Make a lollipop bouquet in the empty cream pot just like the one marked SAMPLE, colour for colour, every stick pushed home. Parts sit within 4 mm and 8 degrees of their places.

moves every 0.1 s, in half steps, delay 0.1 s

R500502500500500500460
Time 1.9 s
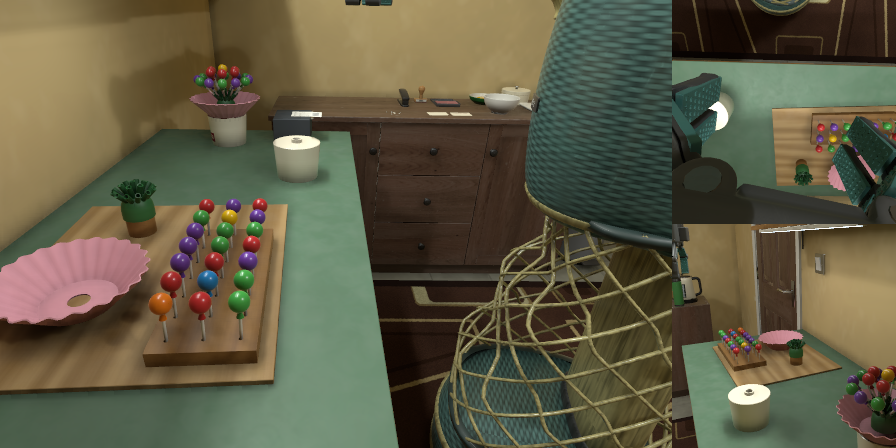C528 R515502439500600499476499403112e582404530

R496506506500500500460
R491514516500498500460
R479528532500496500460
R465542552500492500460
R457550565500490500500e473528545
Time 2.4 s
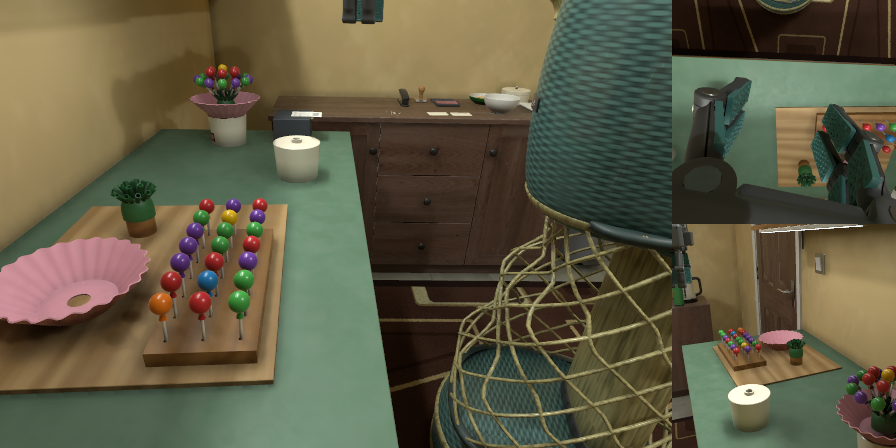C528 R511507446500600499479499402072e579407534

R453556573500490500500e471532550
R451558574500490500500e472532548
R453558573501490502500e475532544
R451558574503490501500e475534544
R451558574503490501500e476536542
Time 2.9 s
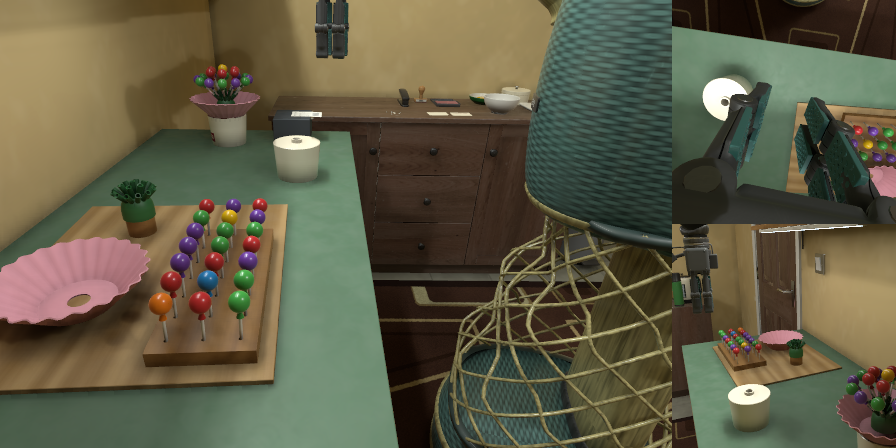C528 R497522466500600499488500401036e570417547

R451558574500490500500e479536543
R451558574500490500500e479536543
R454562571501490502500e477538539
R457568567503492501500e476540536
R462576557503492501500e473540526
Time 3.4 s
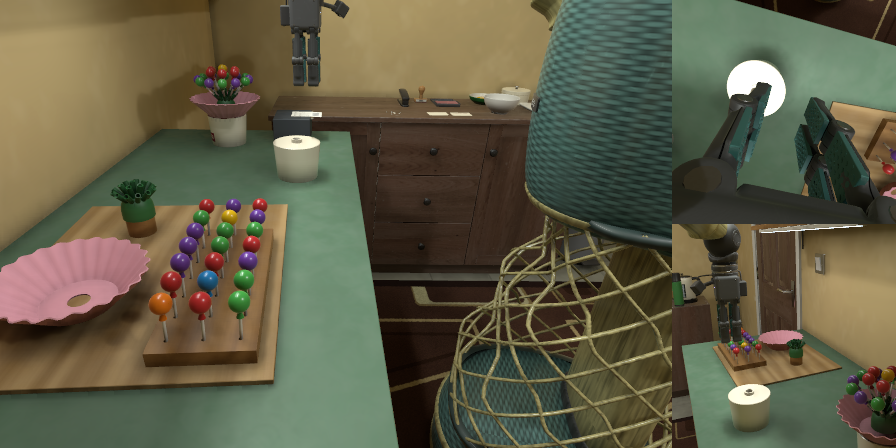C528 R485539485501600500497500400036e562429559

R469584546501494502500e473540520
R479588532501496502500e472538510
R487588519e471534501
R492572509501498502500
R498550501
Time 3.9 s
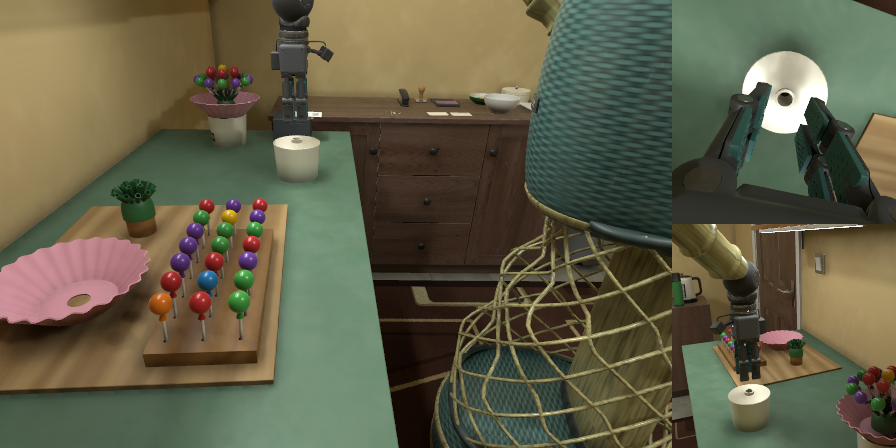C528 R479561494500600500501500400036e554440561

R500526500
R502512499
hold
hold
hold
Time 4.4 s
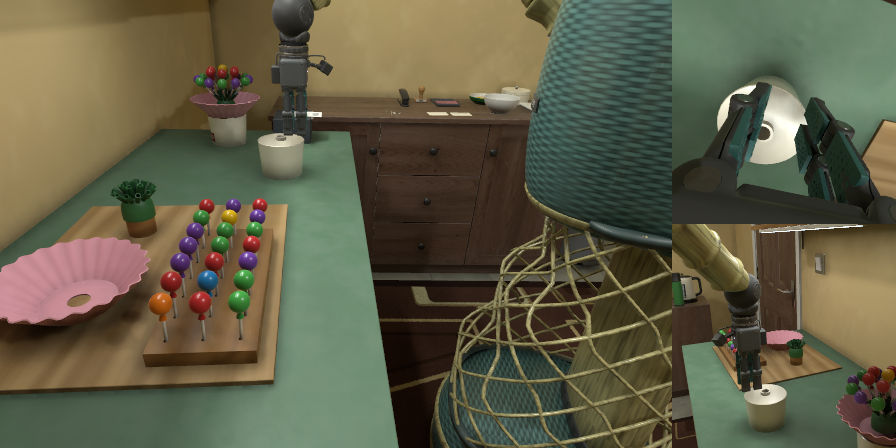C528 R479564494500600500501500400036e552441560

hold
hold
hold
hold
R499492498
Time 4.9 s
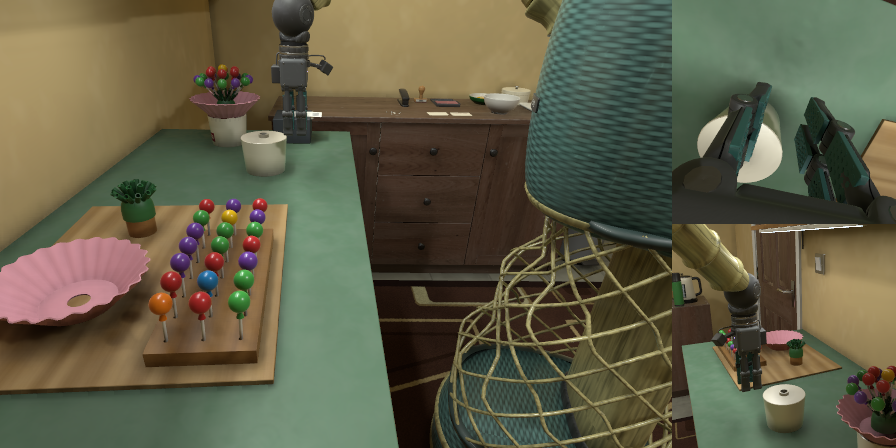C528 R479564494500600500501500400036e553441560

R496480501
R480472509
R462472517e502506512
R439486527e487522513
R425504534e477532506
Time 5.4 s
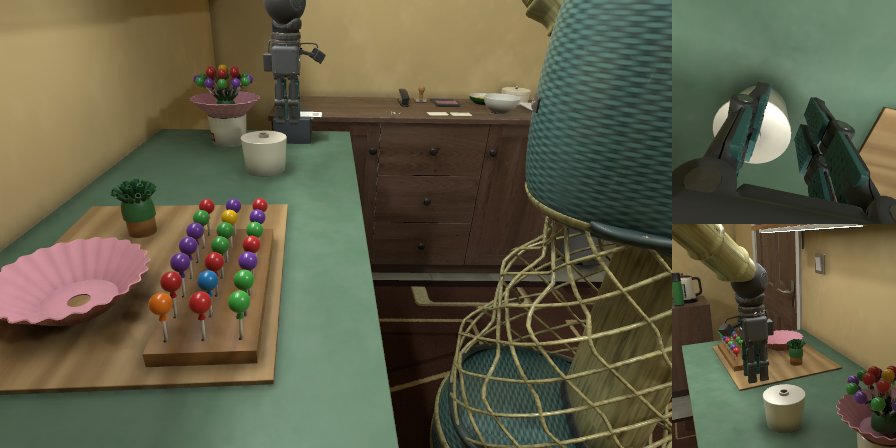C528 R469558499500600500501500400036e552442562

R432518530e474534498
R450526521
R472528512
R491526505
R500518500
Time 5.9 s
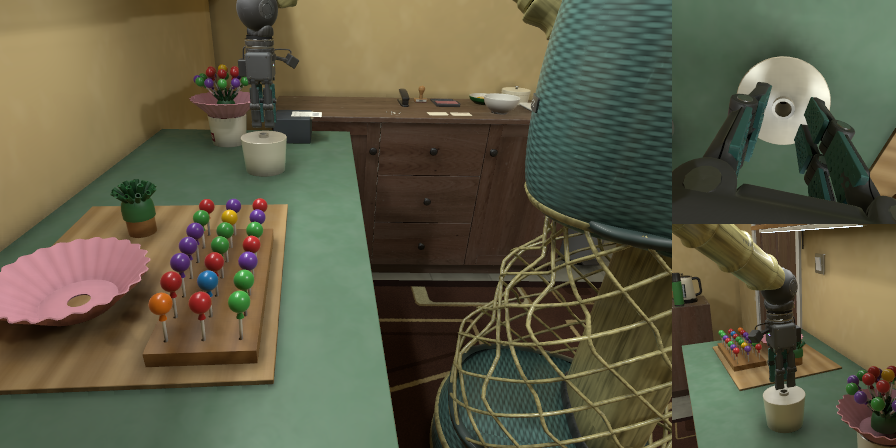C528 R459563503500600500501500400036e546450562

hold
hold
hold
R496508499
R492514496
R494518496
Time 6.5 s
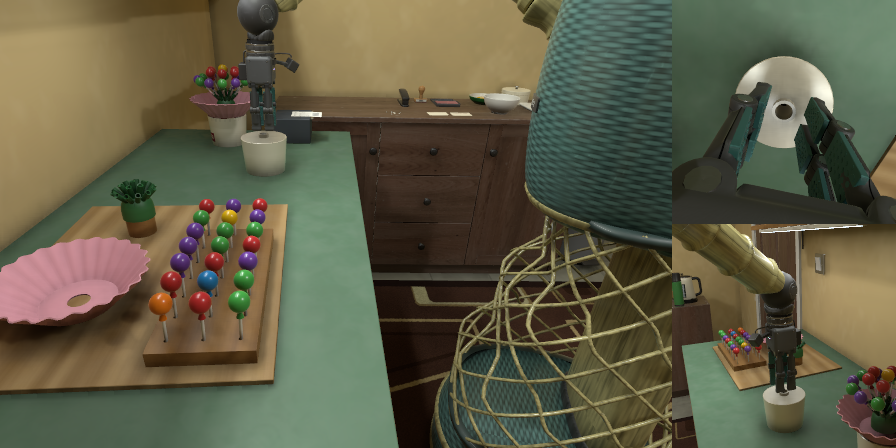C528 R459565503500600500501500400036e545451561

R497520499
R500518500500500500500
R500516500
hold
hold
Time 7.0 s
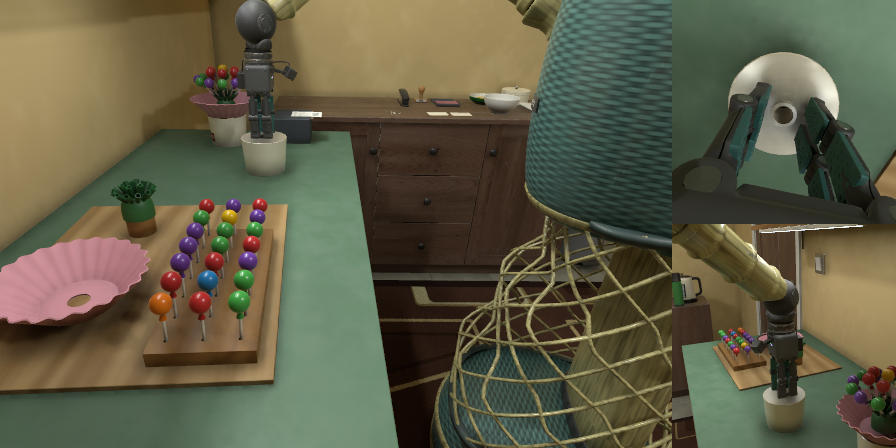C528 R458569502500600500501500400036e544453560

R500502500500500500464
R500502500
hold
hold
R499500498
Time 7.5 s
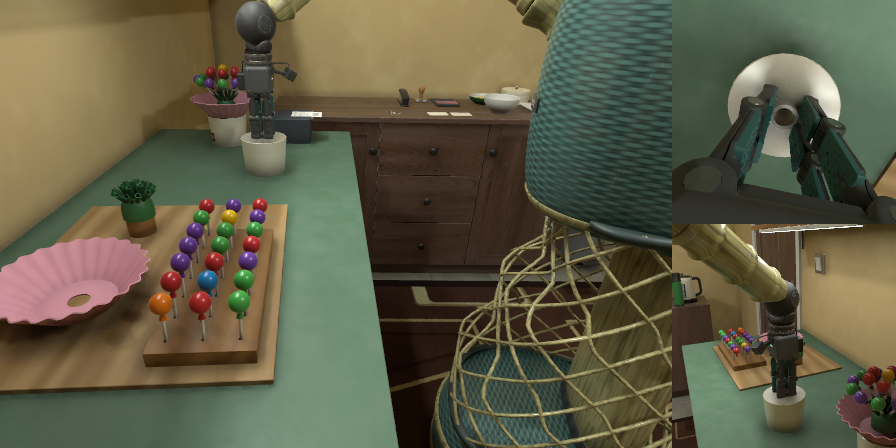C528 R458569502500600500502500400024e544453560

R499490498e506494506
R501478497
R505458490
R513446477
R528452450
R541474429e507468470
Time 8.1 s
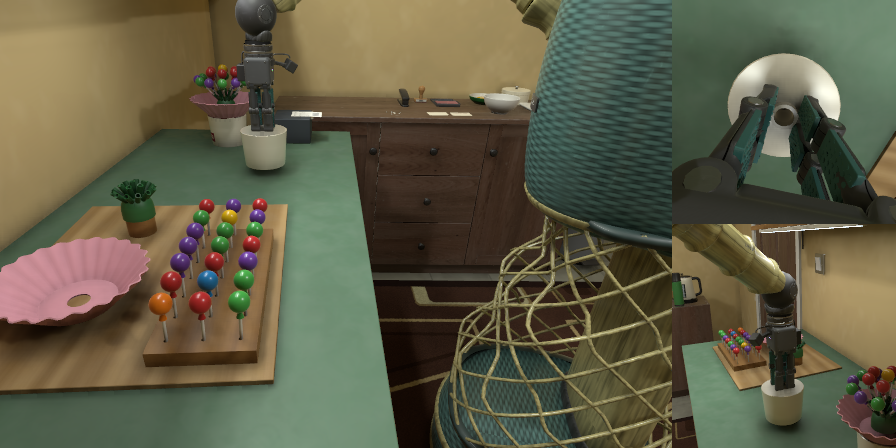C528 R460562499500600500501500400024e546447558

R548490416e500474464
R550498411
R552498410
R554496410
R551494409e499476448
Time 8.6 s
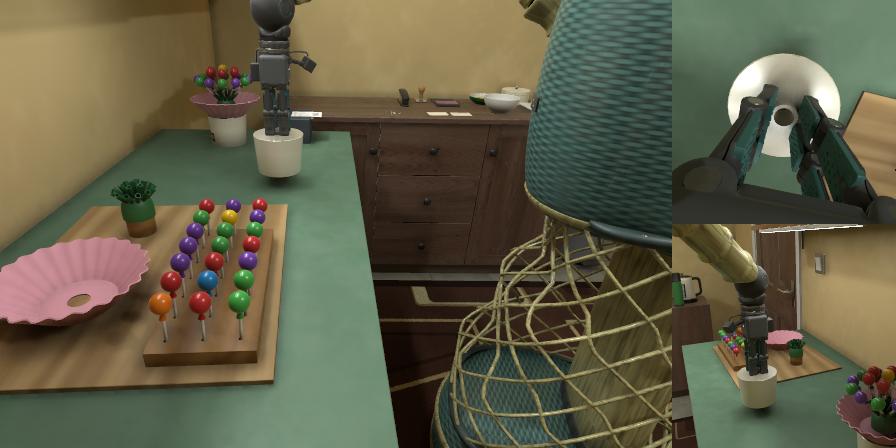C528 R475561473500600500501500400024e546440545

R552496410e499482448
R552496410e500480443
R552496410
R552496410
R551498413
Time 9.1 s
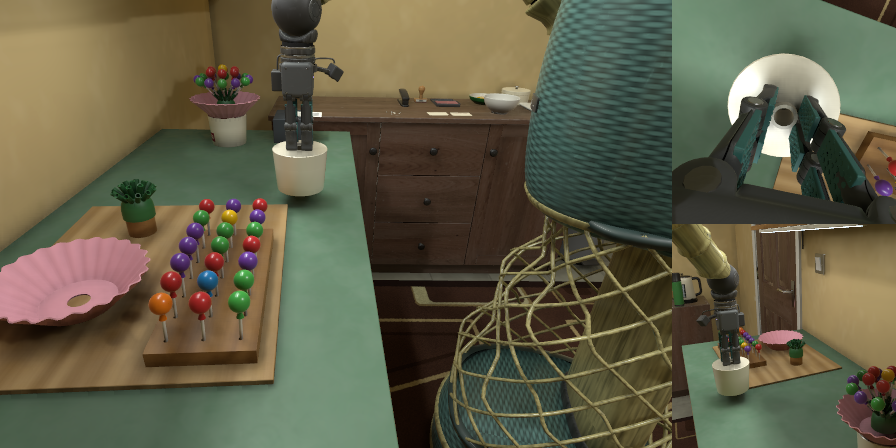C528 R487561451500600500501500400024e545436528

R543506426e499490448
R534516444
R519524470
R508526491
R502520499
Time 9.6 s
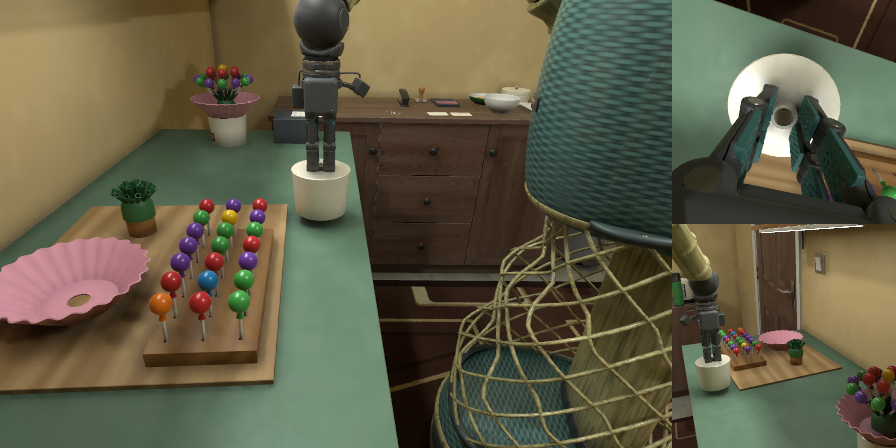C528 R496567436500600500501500400024e543436517

R500512500
R500502500
R500498500
hold
hold
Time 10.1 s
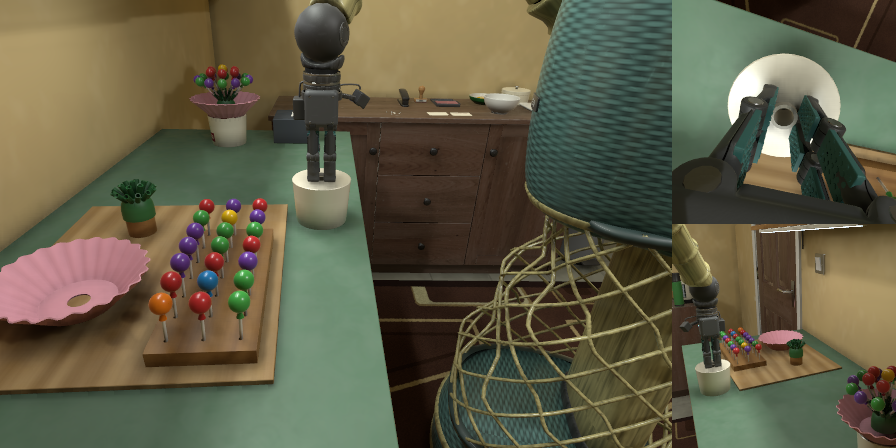C528 R496570436500600500501500400024e542437516

R500496500
hold
hold
hold
R502502499500500500513
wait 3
R500498500
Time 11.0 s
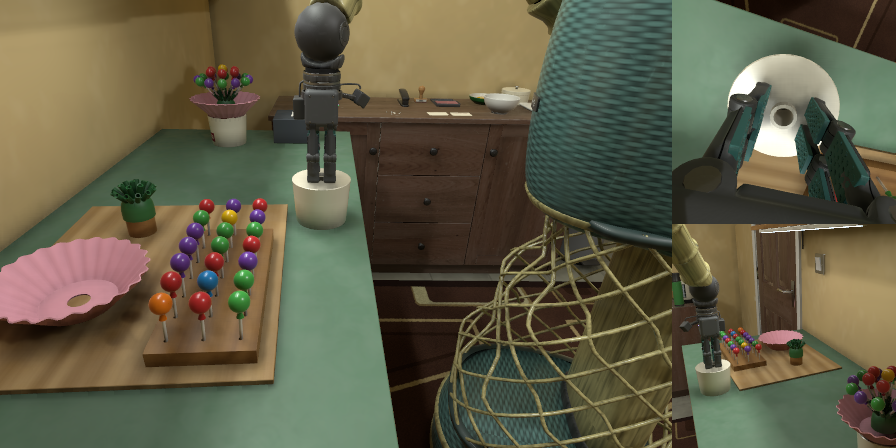C528 R496569436500600500501500400037e542437516

R500484500
R501474502
R501468502
R500474500
R499488498
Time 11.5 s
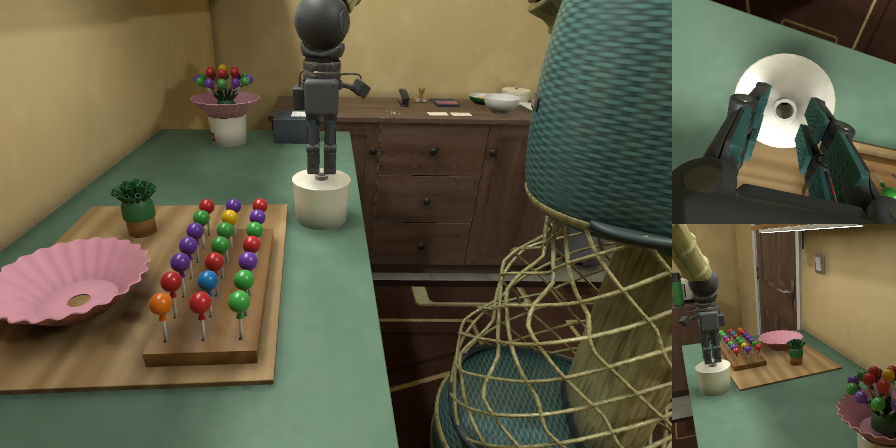C528 R496563436500600500501500400037e545434518

hold
R500502500
hold
hold
hold
B500500504
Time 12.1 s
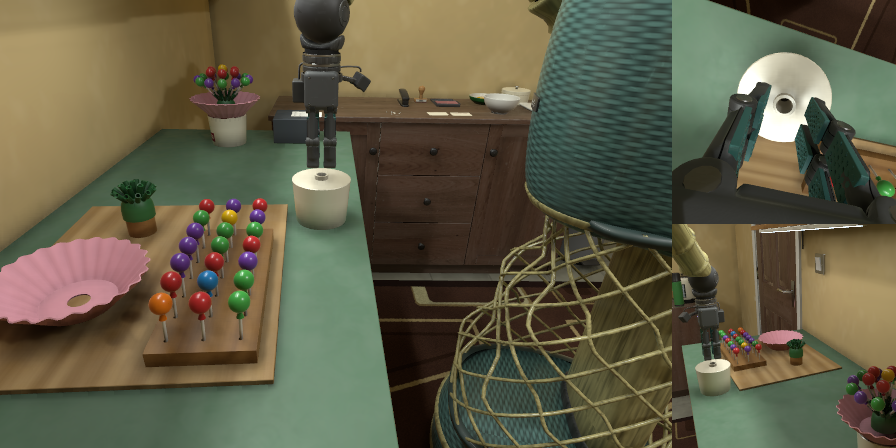C528 R496562436500600500501500400037e545434518

B500500514
B500500525
R501502496 B500500536
B500500547
R501502497 B500500556
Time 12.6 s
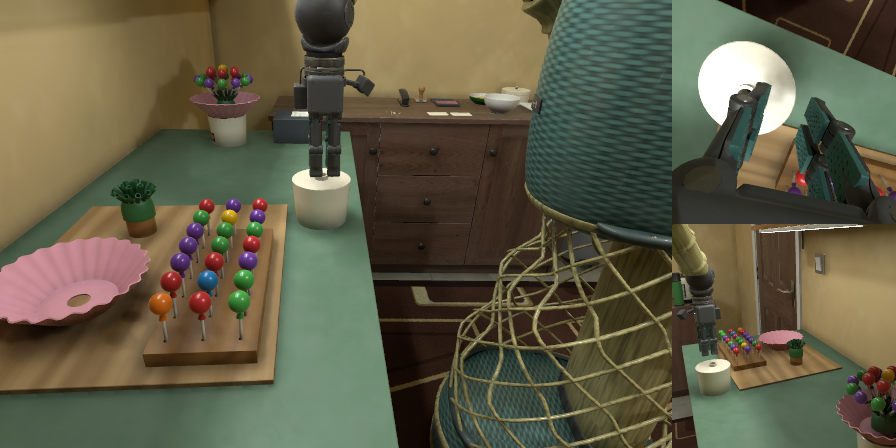C528 R498562420500600500512500401037e538434506

B500500563
B500500569
R501502497 B500500574
B500500577
B500500578
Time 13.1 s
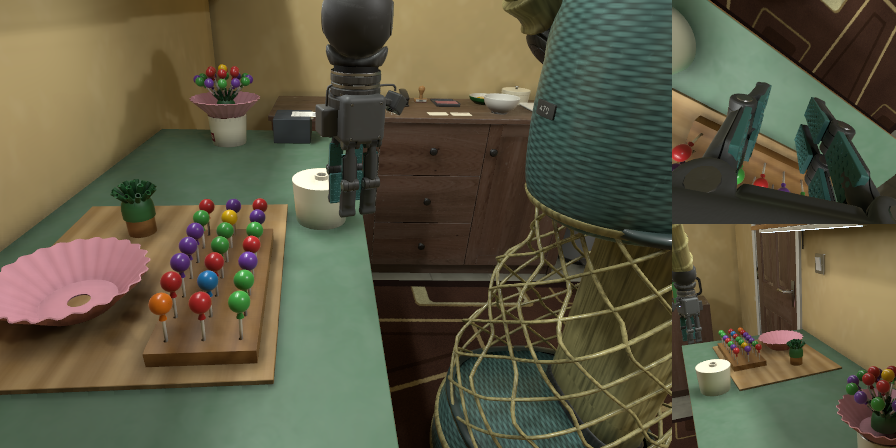C528 R512562381500600500538500407037e527434475

B500500577
R500502500 B500500575
B500500571
B500500565
B500500557
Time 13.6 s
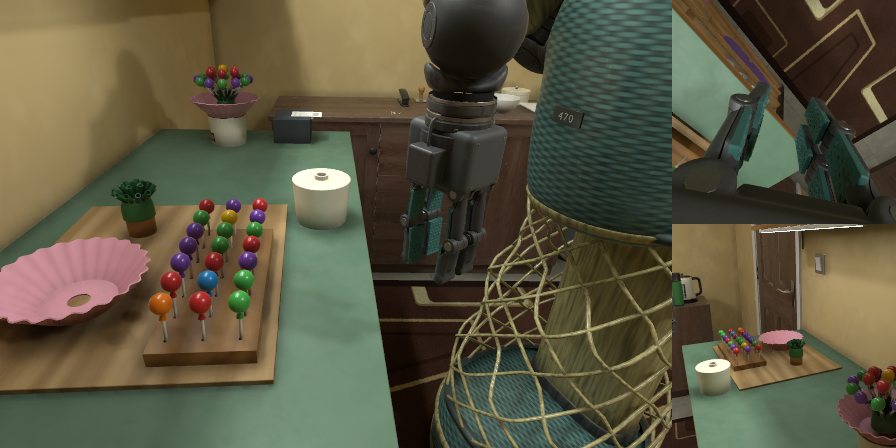C528 R536562346500600500562500421037e525434441

B500500548
R499502503 B500500539
B500500528
R499500503 B500500517
R497500503
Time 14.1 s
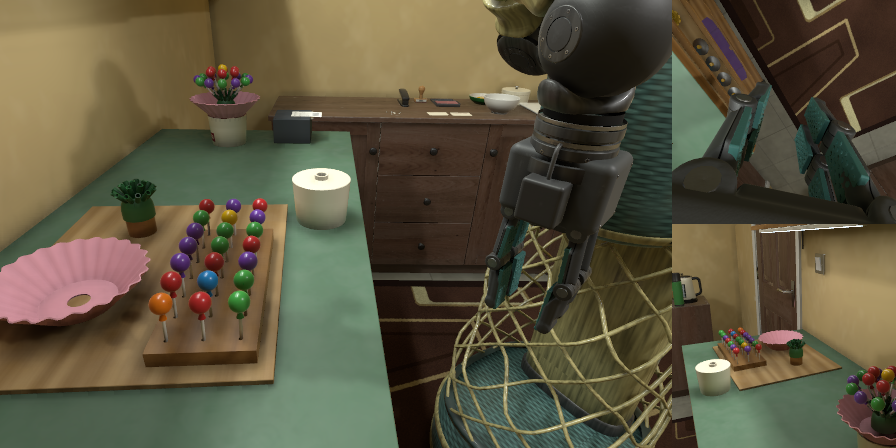C528 R551562333500600500572500430037e528434425

hold
hold
hold
R485502499503500501495
R464504500506502504500
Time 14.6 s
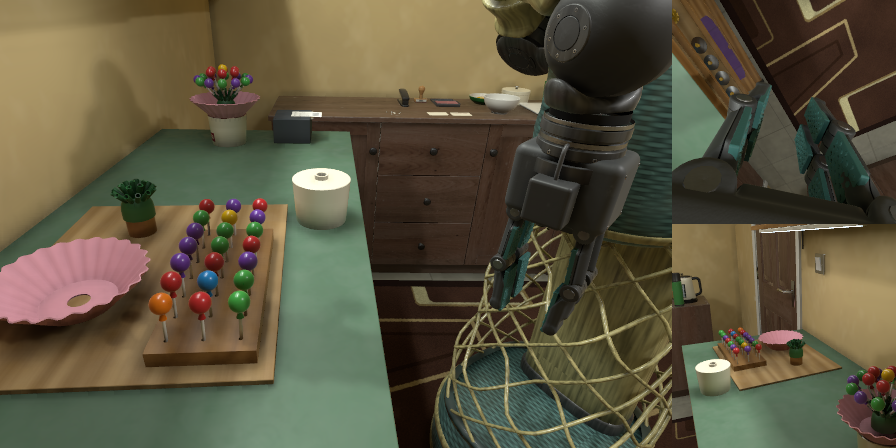C528 R549562333500600501572501430033e527434425

R437506500509504508500
R413506500512506511500e494512494
R396506499515506514500e492516490
R390506499518506515500e496518482
R387506498518508515500e499520477
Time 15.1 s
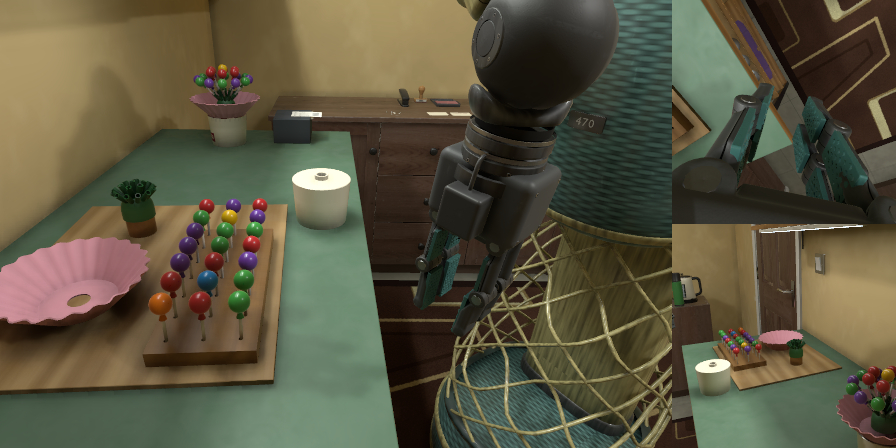C528 R525563333491599514567516428032e525438422

R389506498518508515500e500524475
R389506498518506515500e499526473
R389506498516506516500e500530470
R390506499516506516500e500534468
R390506499518506515500e499540466
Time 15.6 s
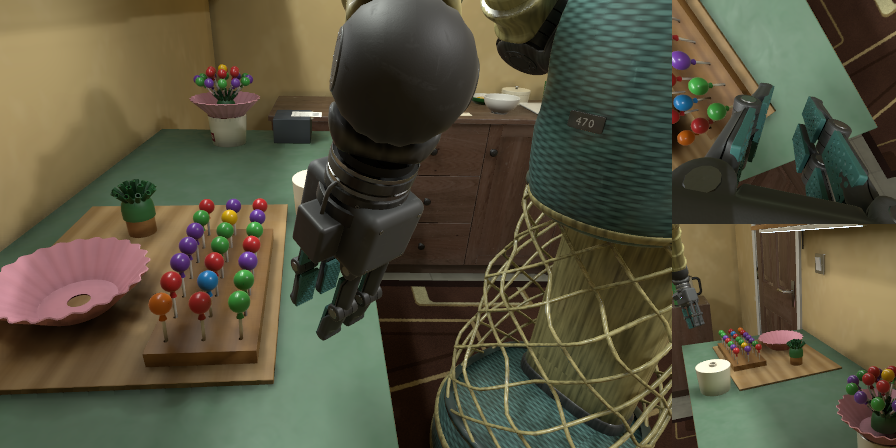C528 R495565332480593530559536428032e523448414

R387506498518506517500e498544463
R387506498517506518500e496550463
R389506498516506516500e496556463
R390506499518506515500e495566461
R389506498518506517500e495574461
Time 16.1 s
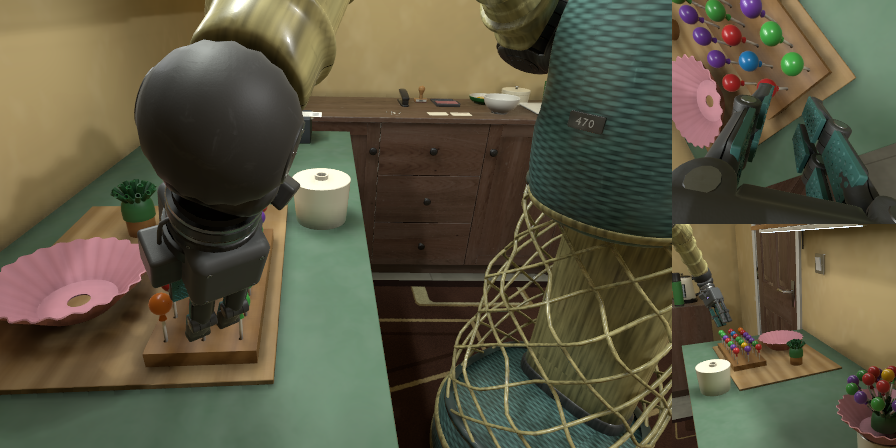C528 R464566332472584546549554432032e521464404

R391508497517506518500
R391508501516504516500
R392512505516504516500
R405528520513504514500
R426542530510502509500
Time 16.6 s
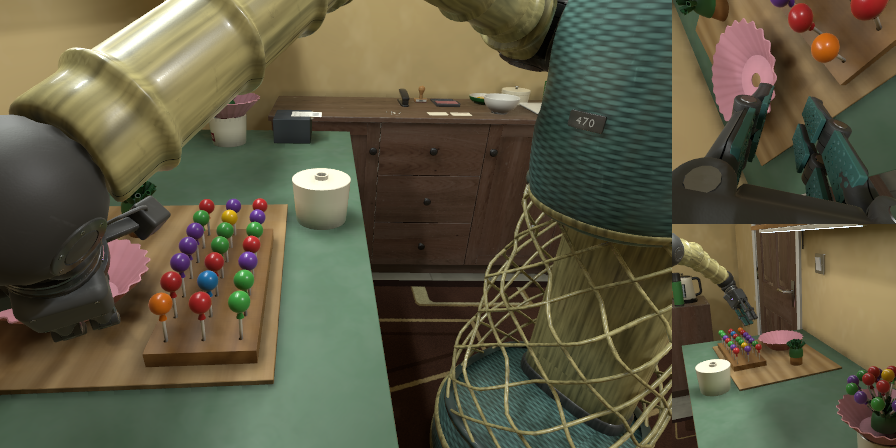C528 R436569334466573560538569438032e518492395

R450538532506500506500
R472528524
R491516511
hold
hold
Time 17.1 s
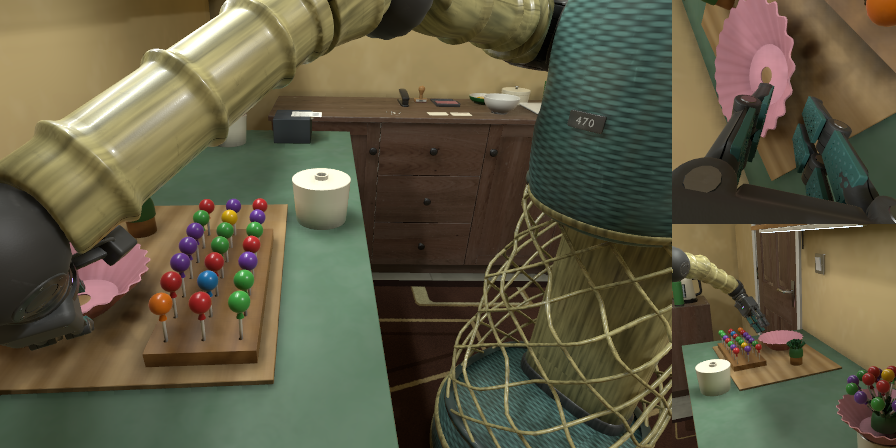C528 R428575339464570562536571440032e516498396

R500502500
R499504503
R499512509
R498522518
R491530524e485492518
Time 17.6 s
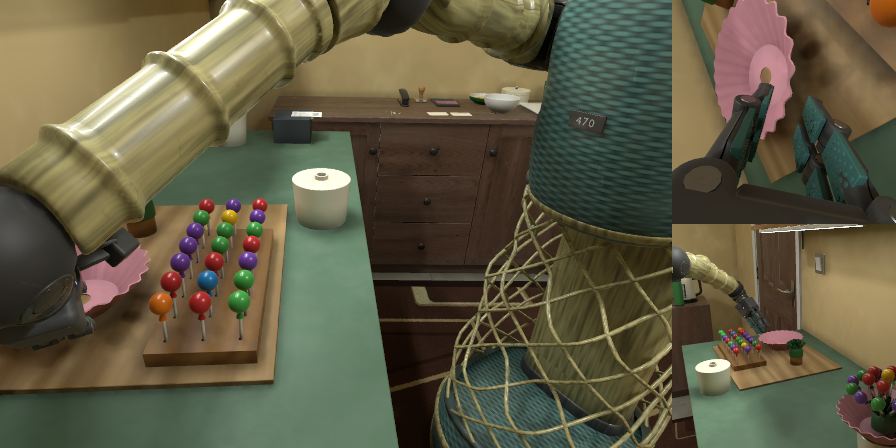C528 R428578341464570562536571440032e515497397

R488532527e481496519
R489530523
R493522515
R497512510
hold
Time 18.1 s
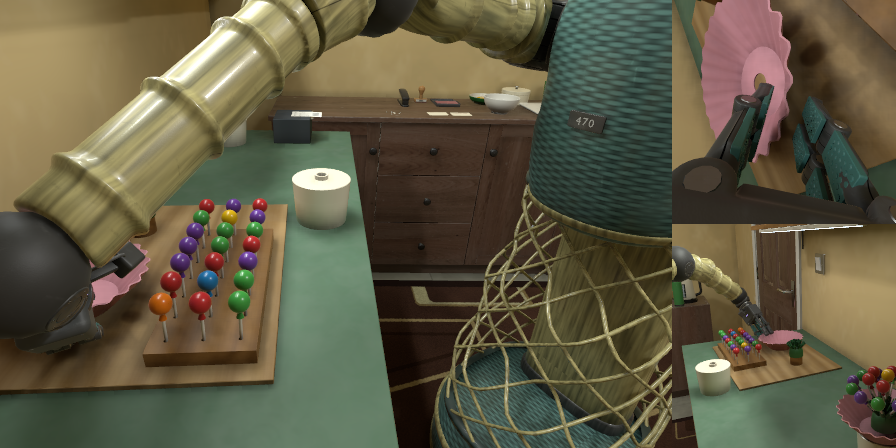C528 R426584346464570562536571440032e512498400

R498500501
R500500500500500500468
R500502500
hold
hold
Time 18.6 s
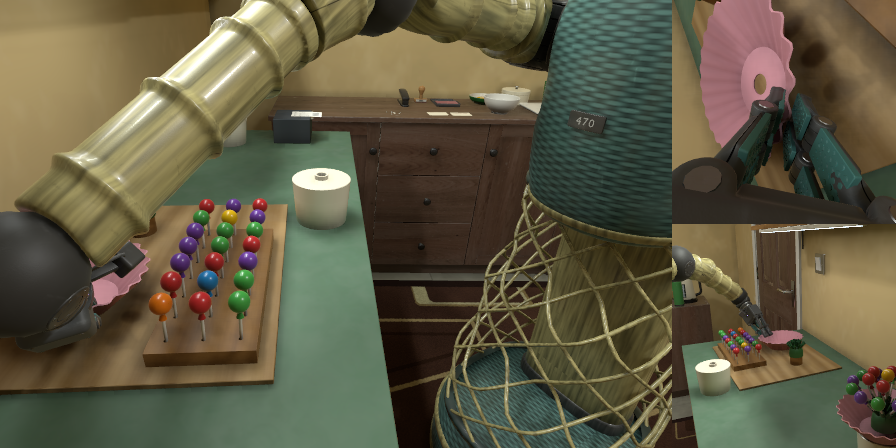C528 R425584347464570562536571440006e512498400

R502500499
R502490499
R500474500
R501450504
R508434510500504500500
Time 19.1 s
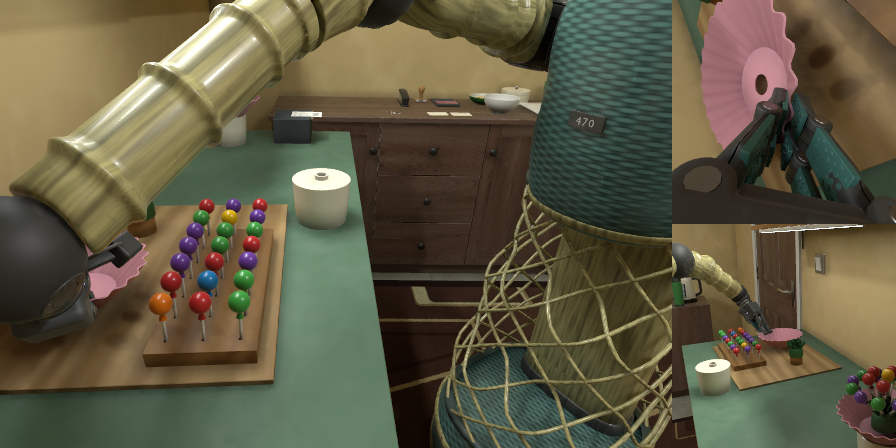C528 R426578347464570562536571440006e512493401

R520422527500516500500
R535426547500526500500e497418535
R544442561500532500500e493420542
R549462570499536498500e493428542
R552474571501538497500e493438542
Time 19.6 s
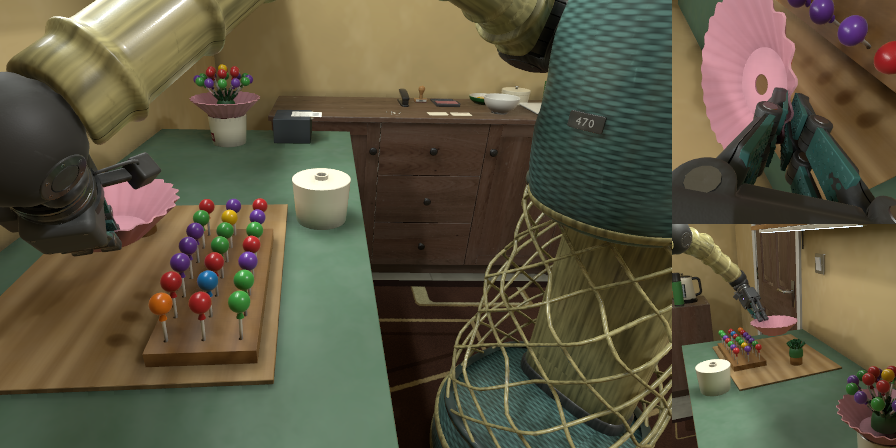C528 R435561360478570567521571433006e512472410

R552478571502538499500e492442545
R554482570502538499500e491446549
R552482573499540498500
R552486573499540498500
R554488572499540498500
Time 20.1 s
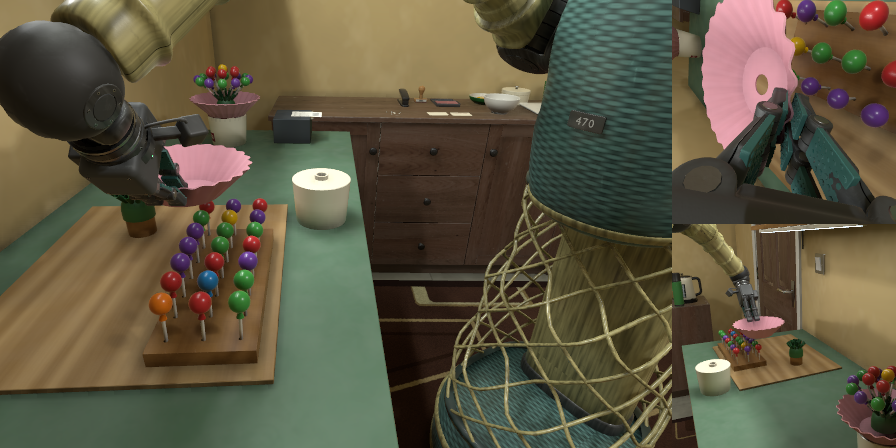C528 R450555379502571571497571430006e510457423

R554490570501538497500
R552490571502538499500e493454559
R552494571502538499500e493456566
R552496571499538498500
R554498570499538498500
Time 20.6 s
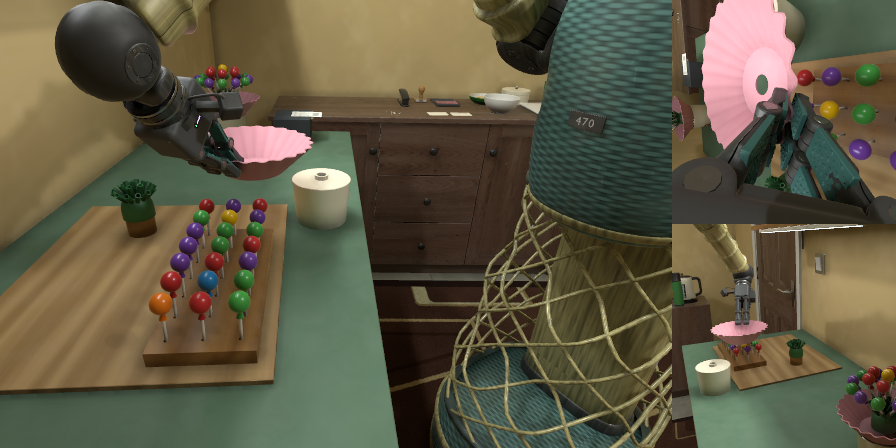C528 R464552399526570566473571435006e509445438

R554500570500538500500e500458568
R554502570500538500500e499460570
R549506570499538498500e500464570
R541518558499532498500e498478556
R531532540502524499500e492492539
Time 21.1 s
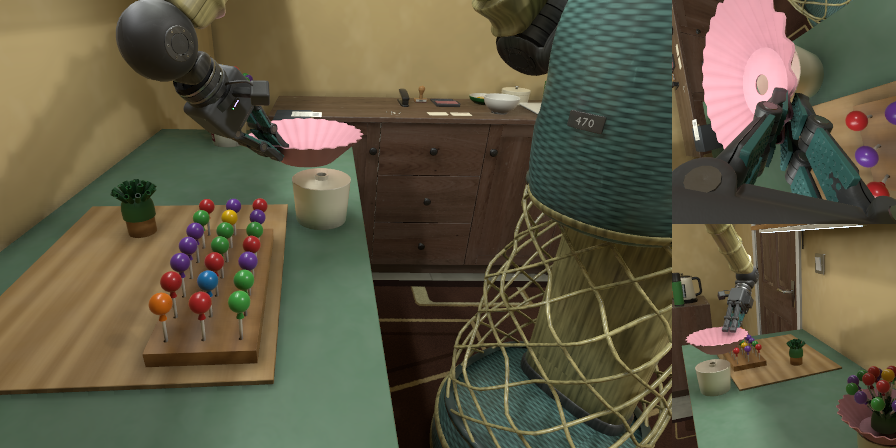C528 R478553417547571553454571447006e508436455

R517536519502512499500
R504532507
R501520502
hold
hold
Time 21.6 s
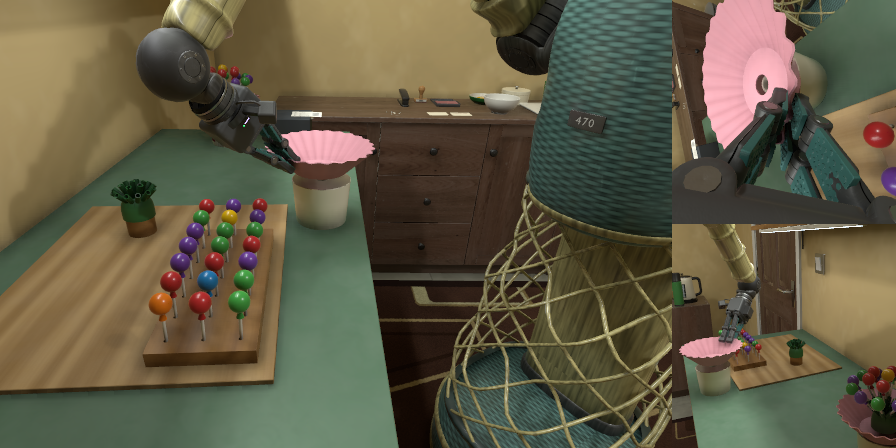C528 R480560420550570551451572450006e506438457

hold
R502504499
R503508501
R504510501
R503508501
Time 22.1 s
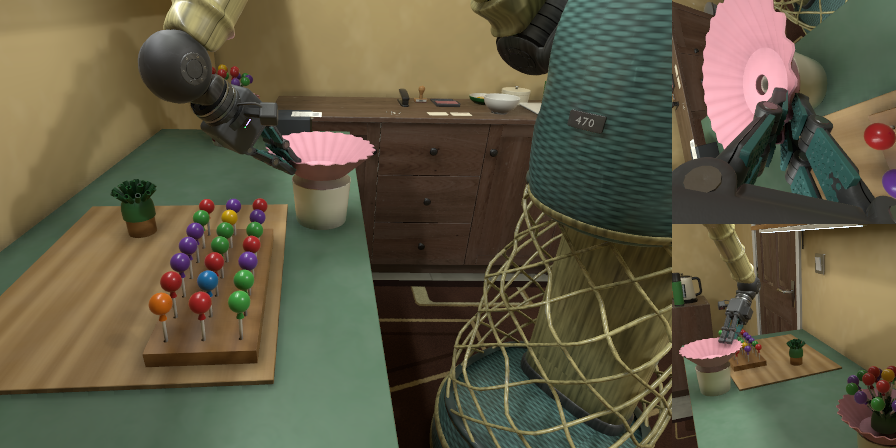C528 R480561420550570551451572450006e506438456

hold
hold
R502502499
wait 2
R500504500
R500508500
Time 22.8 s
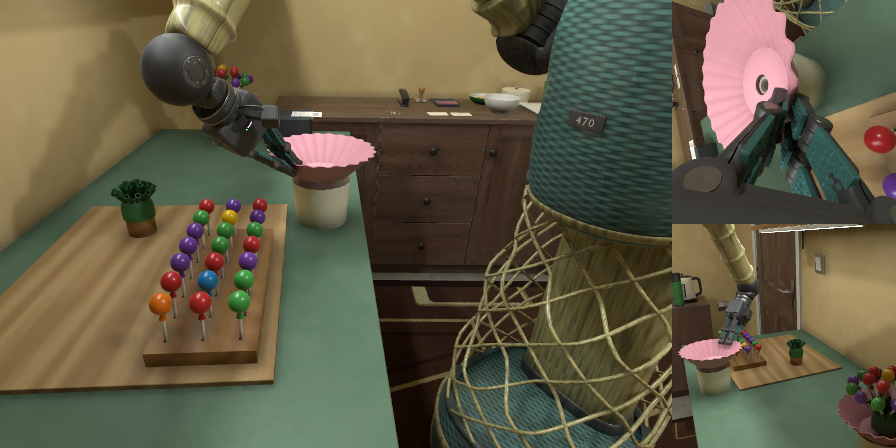C528 R480561420550570551451571450006e506438456

R500510500
R500510500
R500510500
R500510500
R500510500
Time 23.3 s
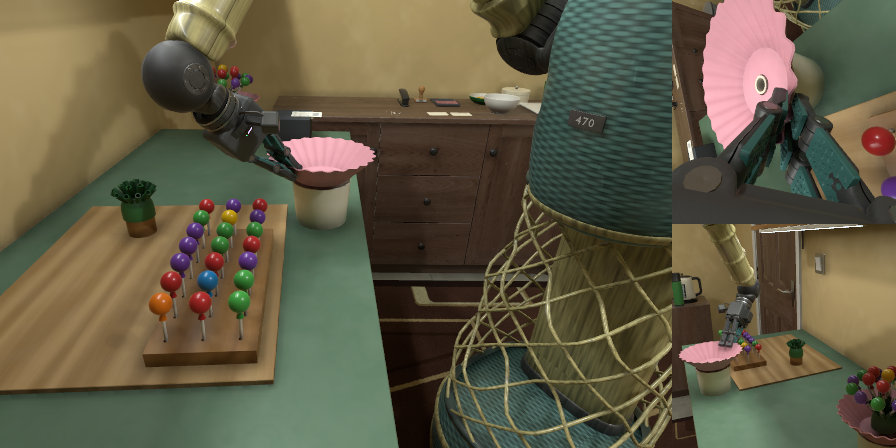C528 R480564420550570551451572450006e505440455

R502510499
R502508499
R500502500
hold
hold
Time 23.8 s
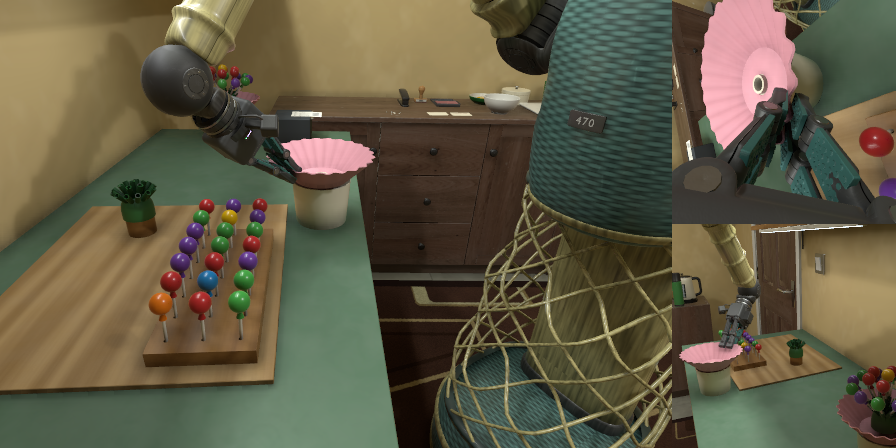C528 R480564420550570551451572450006e505440455

R502502499
hold
hold
R502502499500500500520
hold
